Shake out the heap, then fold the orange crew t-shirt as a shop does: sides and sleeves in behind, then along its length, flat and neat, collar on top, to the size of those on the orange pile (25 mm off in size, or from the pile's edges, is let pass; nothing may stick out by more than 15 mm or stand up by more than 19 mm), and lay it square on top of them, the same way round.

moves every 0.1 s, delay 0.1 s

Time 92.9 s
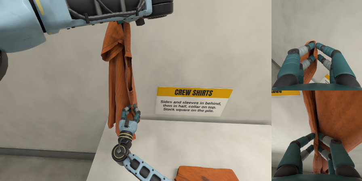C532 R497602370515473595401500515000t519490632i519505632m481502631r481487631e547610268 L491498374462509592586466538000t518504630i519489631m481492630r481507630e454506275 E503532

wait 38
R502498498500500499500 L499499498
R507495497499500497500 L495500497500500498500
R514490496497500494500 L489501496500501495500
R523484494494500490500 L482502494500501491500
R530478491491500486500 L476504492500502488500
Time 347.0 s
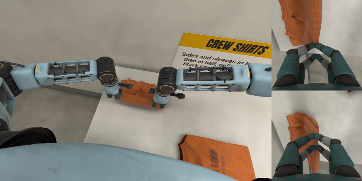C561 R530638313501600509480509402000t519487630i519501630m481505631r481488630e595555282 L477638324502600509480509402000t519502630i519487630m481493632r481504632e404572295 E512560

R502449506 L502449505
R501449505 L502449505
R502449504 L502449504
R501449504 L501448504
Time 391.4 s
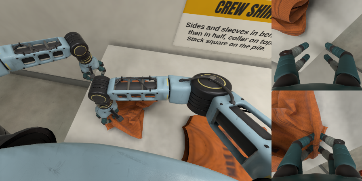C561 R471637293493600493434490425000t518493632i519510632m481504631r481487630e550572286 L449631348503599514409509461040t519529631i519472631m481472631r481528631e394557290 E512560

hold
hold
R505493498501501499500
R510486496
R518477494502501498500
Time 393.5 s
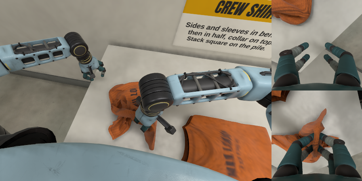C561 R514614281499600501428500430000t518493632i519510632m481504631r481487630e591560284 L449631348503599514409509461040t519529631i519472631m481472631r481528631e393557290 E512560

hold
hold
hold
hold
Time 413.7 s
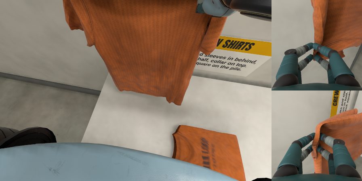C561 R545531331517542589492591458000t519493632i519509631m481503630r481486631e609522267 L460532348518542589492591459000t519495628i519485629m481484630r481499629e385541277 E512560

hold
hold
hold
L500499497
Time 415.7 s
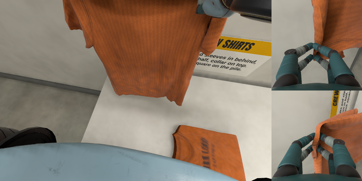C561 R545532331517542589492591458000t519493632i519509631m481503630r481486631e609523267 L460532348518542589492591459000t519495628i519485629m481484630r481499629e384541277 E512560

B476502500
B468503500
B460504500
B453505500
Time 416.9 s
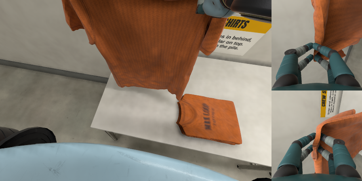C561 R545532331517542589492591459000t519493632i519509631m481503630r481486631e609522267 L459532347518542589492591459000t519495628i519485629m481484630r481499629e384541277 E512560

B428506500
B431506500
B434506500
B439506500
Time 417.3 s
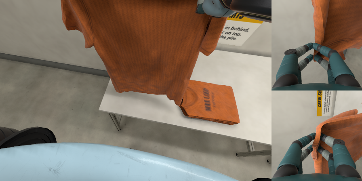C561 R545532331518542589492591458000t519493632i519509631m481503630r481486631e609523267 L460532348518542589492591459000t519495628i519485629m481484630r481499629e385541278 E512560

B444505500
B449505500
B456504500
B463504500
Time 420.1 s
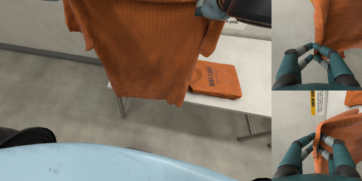C561 R545533331517542589492591458000t519493632i519509631m481503630r481486631e609523267 L460533348518542589492591459000t519495628i519485629m481484630r481499629e384542276 E512560

R501526498e500527500 L500525498e501527501
R501526498e500527500 L501525498e501527501
R501526498e500527500 L501526499e501527501
R500526498e500527500 L501527499e500527501
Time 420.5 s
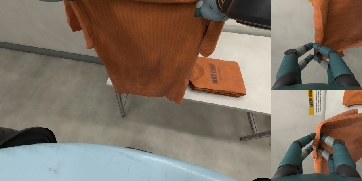C561 R545534331517542589492591458000t519493632i519509631m481503630r481486631e609523267 L460533348518542589492591459000t519495628i519485629m481484630r481499629e384542277 E512560

R500527498e500528500 L500527498e500528500
R500527498e500529500 L500527498e500529501
R501528498e500530500 L500527498e501529501
R501528498e500530500 L500528498e501530501
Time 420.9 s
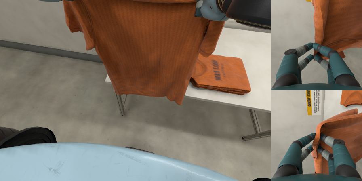C561 R545533331517542589492591458000t519493632i519509631m481503630r481486631e609523267 L460533348518542589492591459000t519495628i519485629m481484630r481499629e384542277 E512560

R501529499e500530500 L501528498e500530501
R501529499e500530500 L501529498e500530501
R501528499e500530500 L501528499e501530501
R501525498e500529500 L500526499e501529502
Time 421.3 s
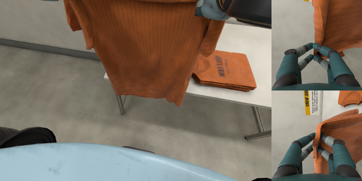C561 R545533331517542589492591458000t519493632i519509631m481503630r481486631e609523267 L460533348518542589492591459000t519495628i519485629m481484630r481499629e384541277 E512560

R500521498e499525500 L500520499e502526503
R500514498e499518500 L500514498e502519503
hold
hold
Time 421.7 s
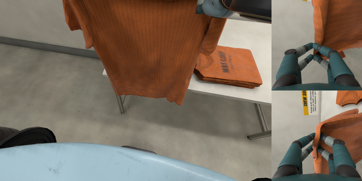C561 R545532331517542589492591458000t519493632i519509631m481503630r481486631e609522267 L459532348518542589492591459000t519495628i519485629m481484630r481499629e384541277 E512560

hold
hold
hold
hold
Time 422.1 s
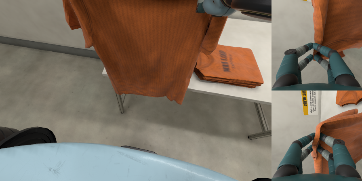C561 R545531331517542589492591458000t519493632i519509631m481503630r481486631e609522267 L459531348518542589492591459000t519495628i519485629m481484630r481499629e384541278 E512560

hold
R501506497498501501500 L501505499498501501500
R500512495495502502500 L501512500495501502500
R500522493490503503500 L501521502490502503500
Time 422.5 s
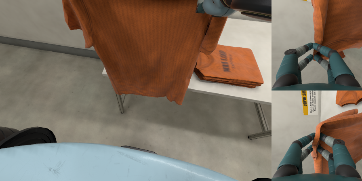C561 R545532331518543589492590458000t519493632i519509631m481503630r481486631e609522267 L460532348518543589491590458000t519495628i519485629m481484630r481499629e384541277 E512560

R499528492487503504500 L501528503486503504500
R499533492484504504500 L501532503484504504500
R499535491483504505500 L501534503484504505500
R499535490483504505500 L501535503484504505500
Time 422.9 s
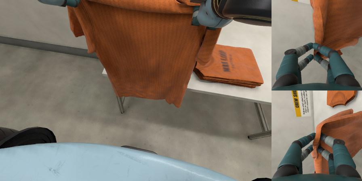C561 R544540329518554582487584447000t519493632i519509631m481503630r481486630e608524269 L460540349518555582487584447000t519495628i519485629m481484630r481499629e385542279 E512560

R498535490483504505500 L501535503484504505500
R498535490483504505500 L502535503483504505500
R499535491483505505500 L502535504483504505500
R499535491483505505500 L502535504483505505500
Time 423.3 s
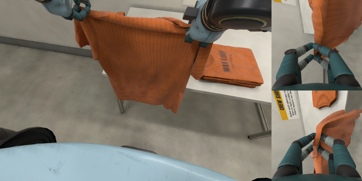C561 R544553326518570569480571433000t519493632i519510631m481503630r481487630e607528272 L460552350519570569480571433000t519495628i519485629m481484630r481499629e386543281 E512560

R499535491484505505500 L502535504484505505500
R499535491484504505500 L501535503484504505500
R499534491484504505500 L501534503484504505500
R500530492486503504500 L501529503486503504500
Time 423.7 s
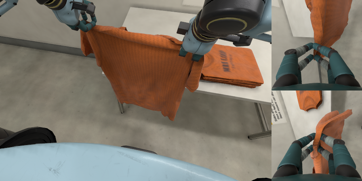C561 R543565323518583553472556422000t519493632i519510631m481503630r481487630e606533274 L460565352518583553472556422000t519495628i519485629m481484630r481499629e389545285 E512560

R500523493489503503500e499509503 L501522502489503503500
R500514495493502502500e500503501 L501513500
hold
L501501498499500501500
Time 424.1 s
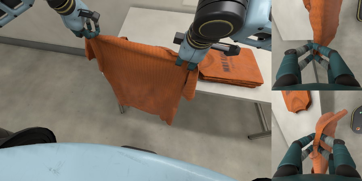C561 R543574321516590541467544416000t518493632i519510631m481503630r481487630e606537275 L461574352516590540467543416000t519495628i519485629m481484630r481499629e391547289 E512560

hold
hold
hold
L500499499
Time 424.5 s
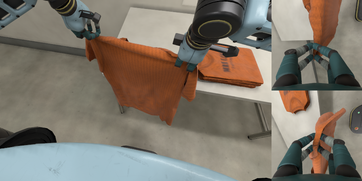C561 R543574320515590540467543416000t518493632i519510631m481503630r481487630e606536275 L461574352516591539467542416000t519495628i519485629m481484630r481499629e392547290 E512560

hold
R501499499 L499498500
hold
hold
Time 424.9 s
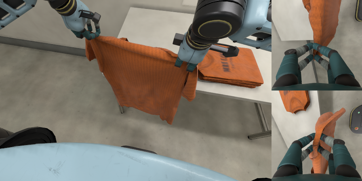C561 R543574321515590540467543416000t518493632i519510631m481503630r481487630e606536275 L461574352515591539467542416000t519495628i519485629m481484630r481499629e392547289 E512560

R500499499
hold
hold
hold
hold
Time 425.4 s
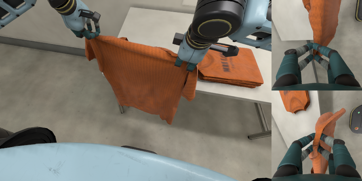C561 R543574321515590540467543416000t518493632i519510631m481503630r481487630e606536275 L460574353515591539467542416000t519495628i519485629m481484630r481499629e392547289 E512560

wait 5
B501500500
B508497500
B520492501
B531488501
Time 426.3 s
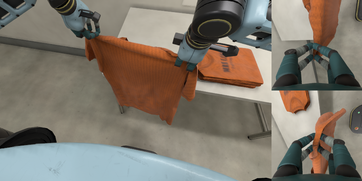C561 R543574321516590540467543416000t518493632i519510631m481503630r481487630e606536276 L461574353516590540467543416000t519495628i519485629m481484630r481499629e393547290 E512560

B534487501
B529489501
B517494501
B507498500
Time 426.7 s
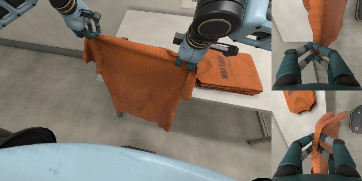C561 R542575321515591539467542416000t518493632i519510631m481503630r481487630e605536273 L460575353515591539467542415000t519495628i519485629m481484630r481499629e391547288 E512560

B505499500
L497498495 B511499500
B519498500
B526496500
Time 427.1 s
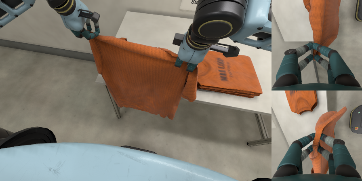C561 R543573321516590541467543416000t518493632i519510631m481503630r481487630e607536277 L461573353516590540467543416000t519495628i519485629m481484630r481499629e393547292 E512560

B531495500
B536495500
B541494500
B546493500
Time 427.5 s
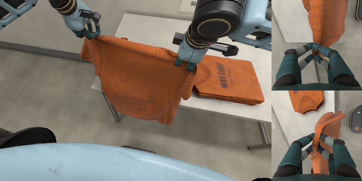C561 R542574321515591539467542416000t518493632i519510631m481503630r481487630e605536275 L461574353515591539467542415000t519495628i519485629m481484630r481499629e392547289 E512560

B550493500
B553492500
B556492500
B558491500
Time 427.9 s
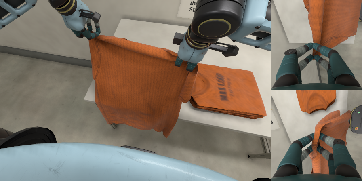C561 R543574321515590540467543416000t518493632i519510631m481503630r481487630e606536275 L461574353516591539467542416000t519495628i519485629m481484630r481499629e392547290 E512560

B560491500
R501499498 B561491500
B561492500
B560491500
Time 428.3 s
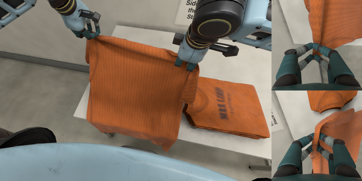C561 R543574321515590540467543416000t518493632i519510631m481503630r481487630e606536275 L461574353515591539467542416000t519495628i519485629m481484630r481499629e392547290 E512560

B559491500
B558491500
B555492499
B552493500
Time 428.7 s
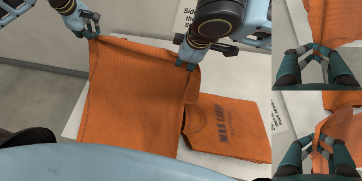C561 R543574321515591540467543416000t518493632i519510631m481503630r481487630e606536275 L460574353515591539467542416000t519495628i519485629m481484630r481499629e392547289 E512560

B549493500
B545493500
B540494500
B535495500
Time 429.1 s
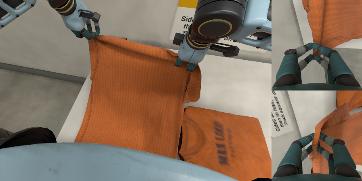C561 R543574320515591540467542416000t518493632i519510631m481503630r481487630e606536274 L460574352515591539467542416000t519495628i519485629m481484630r481499629e392547289 E512560

B530496500
B524497500
B518498500
B512498500
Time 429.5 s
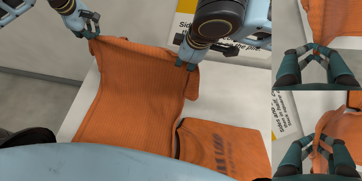C561 R543574320515591540467542416000t518493632i519510631m481503630r481487630e606536274 L460574352515591539467542416000t519495628i519485629m481484630r481499629e391547289 E512560

hold
hold
hold
hold
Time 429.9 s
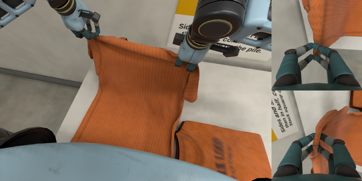C561 R543574320515591540467543416000t518493632i519510631m481503630r481487630e606536274 L460574352515591539467542416000t519495628i519485629m481484630r481499629e391547289 E512560

hold
hold
hold
hold
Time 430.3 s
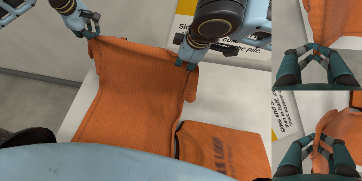C561 R543574321515591540467543416000t518493632i519510631m481503630r481487630e606536275 L461574353515591539467542416000t519495628i519485629m481484630r481499629e392547289 E512560

hold
hold
hold
hold
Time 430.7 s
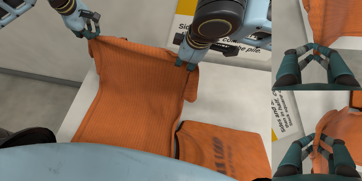C561 R543574321515590540467543416000t518493632i519510631m481503630r481487630e606536275 L460574353515591539467542416000t519495628i519485629m481484630r481499629e392547290 E512560

hold
hold
hold
hold
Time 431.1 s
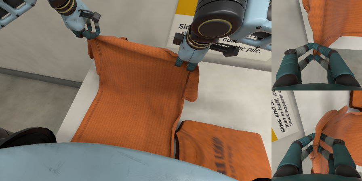C561 R543574321515590540467543416000t518493632i519510631m481503630r481487630e606536275 L461574353515591539467542416000t519495628i519485629m481484630r481499629e392547289 E512560

hold
hold
hold
hold
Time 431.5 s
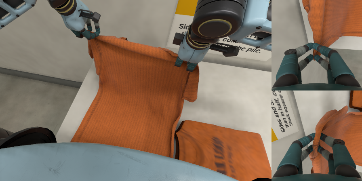C561 R543574321515590540467543416000t518493632i519510631m481503630r481487630e606536275 L460574353515591539467542416000t519495628i519485629m481484630r481499629e392547289 E512560

hold
hold
hold
hold
R502505502500501500500 L503504502500499500500
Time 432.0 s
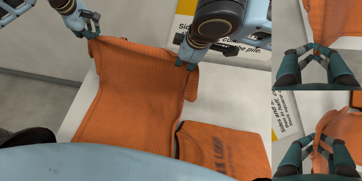C561 R543574321515590540467543416000t518493632i519510631m481503630r481487630e606536275 L460574353515591539467542416000t519495628i519485629m481484630r481499629e392547289 E512560

R504511506500502501500 L505510506
R507519512500503501500 L508519512500497499500
R510525517501504502500 L510526517500496498500
R511529520501504502500 L511530519499495498500
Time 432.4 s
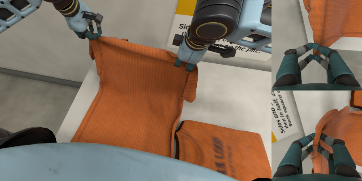C561 R544577323516591539465542416000t518493632i519510631m481503630r481487630e606538275 L462577355515591539468542415000t519495628i519485629m481484630r481499629e393548291 E512560

R512531520501504502500 L512531520500495498500
R511532520501504502500 L512531520500496498500
R511532520502505502500 L512531520500496498500
R511531520502505502500 L511531520500495498500
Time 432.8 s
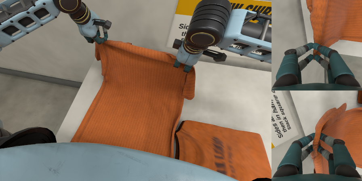C561 R547587330515591539460542418000t518493632i519510631m481503630r481487630e607543275 L465587362515591539474542413000t519495628i519485629m481484630r481499629e397552295 E512560

R511531520502505502500 L512531520500495498500
R511531521501504502500 L512531521500495498500
R511532520501504502500 L512531521500495498500
R511532520501504502500 L512531521500495498500
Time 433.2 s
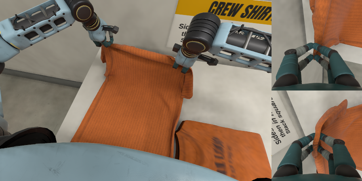C561 R550598337516591539455542421000t518493632i519510631m481503630r481487630e607548275 L469598369515591539479541411000t519495628i519485629m481484630r481499629e402556299 E512560

R511530520502505502500 L511531520500496498500e518510511
R509526517502504502500 L510526517500496498500
R507520513 L507520513501497498500
R504512507501502501500 L505511507
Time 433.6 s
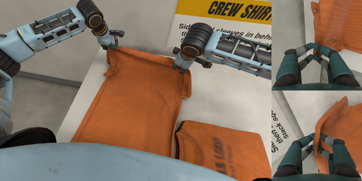C561 R554608344516591539450541424000t518493632i519510631m481503630r481487630e606553275 L473608376515591538485541410000t519495628i519485629m481484630r481499629e408559302 E512560

hold
R501501500
hold
hold
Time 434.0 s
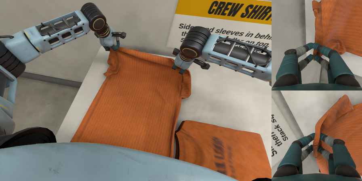C561 R555611346516591539448541425000t518493632i519510631m481503630r481487630e605554276 L474611378516591540487542410000t519495628i519485629m481484630r481499629e409560303 E512560

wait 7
R501502501 L501502502
R502504504 L502504505
R503509509 L504508509501500500500
R505511512 L505511512
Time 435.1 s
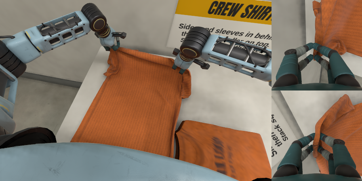C561 R555612347516591539448542425000t518493632i519510631m481503630r481487630e605555276 L474612379516590540487542410000t519495628i519485629m481484630r481499629e410561304 E512560

R506514514e493503505 L505514513502500499500
R506514515500500501500 L505514514
R505514514 L505514514502499499500
R505514514 L505514514
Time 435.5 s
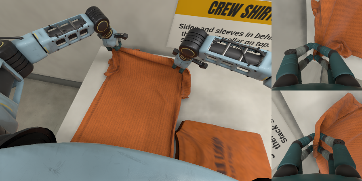C561 R557616351516591539448541425000t518493632i519510631m481503630r481487630e603556277 L476616383516590541487543411000t519495628i519485629m481484630r481499629e414563305 E512560

R505514514500500500500 L505515514502500500500
R505515514 L505515513502500500500
R505515513500500500500 L505515513503500499500
R505515513 L505514513
